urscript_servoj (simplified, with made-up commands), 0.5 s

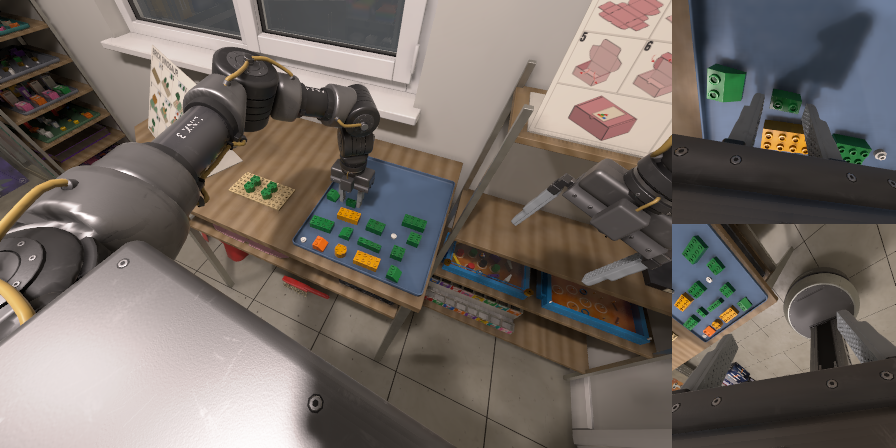R joints 135 22 -130 115 -41 32 -157, 468 -131 286, -5 21 -98, -32 -93 -18, 110. L joints 89 26 -113 71 -68 7 -39, 607 277 31, 0 0 -100, 7 -100 0, 43. Torso joints 712. Camera 115 38 621, 53 31 -79, 51 -86 0
right: servoj([2.3506, 0.3792, -2.2625, 2.0019, -0.7083, 0.5548, -2.7342])
right: rq_move(0)
left: servoj([1.5589, 0.4493, -1.9732, 1.2405, -1.1797, 0.1165, -0.6819])
left: rq_move(156)
set_torso([0.712])

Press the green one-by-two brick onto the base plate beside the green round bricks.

left: servoj([1.5428, 0.4403, -1.9786, 1.2196, -1.1654, 0.1152, -0.6993])
left: rq_move(249)
